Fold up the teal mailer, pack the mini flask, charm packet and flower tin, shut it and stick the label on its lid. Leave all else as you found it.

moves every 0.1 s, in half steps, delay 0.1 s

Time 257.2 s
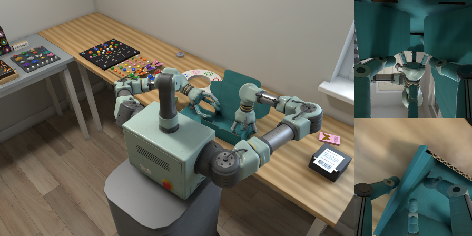C541 R570754503500600500422500562045t500465647i524514647m476514647e610683447 L539737528573525437545552573067t500541646i539480647m465480647e426722553

Ri495497499m506496499 L478460516499498504500t500498500i497502499m504502499
Ri495497499m506496499 L449466539499496512500t500494499i488501498m508505498
Ri495497499m506496499 L428476553494490531500t500490498i482503497m513507496
Ri496497500m505496499 L422480558492484549500t500501501i498497501m497498501
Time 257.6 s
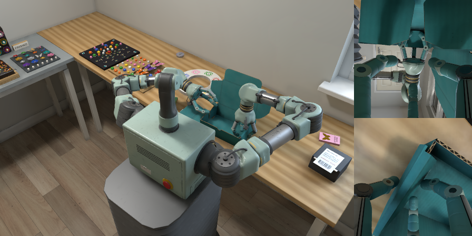C541 R571754503500600500422500562038t500464647i520512646m481512647e610683446 L535733532573528438542554573056t500537646i534483646m471483646e424719554

Ri496497500m505496499 L423480559490480561500t500505501
Ri496497500m505496499 L424480558489476565500
Ri496497500 L424480558489472565500
Ri495497500m504496500 L424482558492468565500
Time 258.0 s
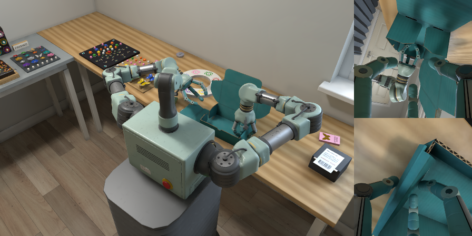C541 R570754503500600500422500562032t500464647i516509647m486509647e611683446 L521730543567549444511568572062t500540647i534480647m467481647e415706553

Ri495497500m504496500 L426486556495464562500
Ri495496499m505496499 L433494549496462560500
R504500495i494496499m506496499 L450518537497460559500
R505502494m505496499 L469544524498458557500
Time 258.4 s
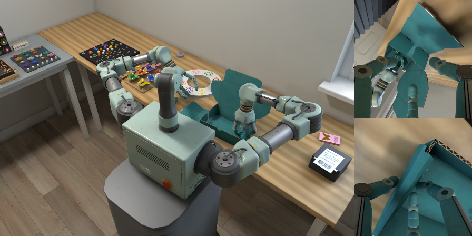C541 R570754503500600500422500562025t500464647i511507647m490507647e611683446 L508729553556570455470568567063t500540647i534480647m466481647e410697552

R508502493i495496499m505496499 L485570509501458551500
R509504492i495496499m505496499 L496582499502462542500
R509504492t500506498i494496496m506496496 L501576496502476527500
R506504492t500516495i484490488m516490488 L501562496502488514500
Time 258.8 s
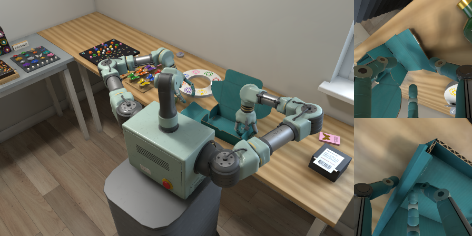C541 R572755502500600500422500562018t500464647i507504647m493504647e611683446 L505742555543584467436554555063t500540647i534480647m466481647e412695553

Rt500524491i475486479m525486479 L500536497
R501498496t500523491i474486478m526486478
Rt500519492i473487478m527486478
Rt500517493
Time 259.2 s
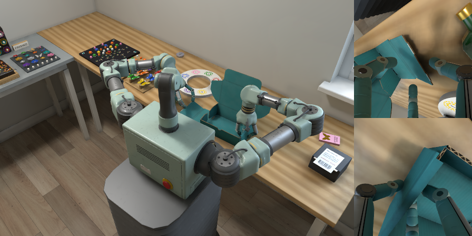C541 R572756502500600500422500562007t500475644i505500645m495500645e612684445 L504748555540586469433551554063t500540647i534480647m466481647e413697553

Rt500517493i473487479
hold
Ri473487478m527487478
R502498497m528487478
Rt500518493
hold
Rt500518492
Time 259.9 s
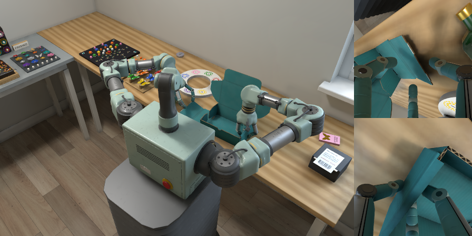C541 R572755501500600500422500562007t500475644i505500645m495500645e612684444 L504748555540586469433551554063t500540647i534480647m466481647e413697553

Ri472487478m528486477
hold
Ri472487477
L502506497t500499500i498501499m502501499
L502520497t500493499i490506498m510506498
L507530495500502500500t500497500i497502500m503502500
L508532493t500494499i493504499m507504499e513506505
